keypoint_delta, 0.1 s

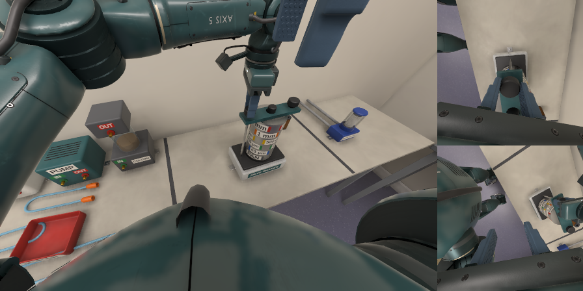R 65 32 144, 0 100 1, -4 -1 100, 50. L 90 253 350, -1 100 -1, -2 1 100, 33. Base. Head -7 50. Camera 551, 0 76 64, 100 0 0

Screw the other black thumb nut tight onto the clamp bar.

R500500500 L499500500523500490481500513 B500500500 E500500
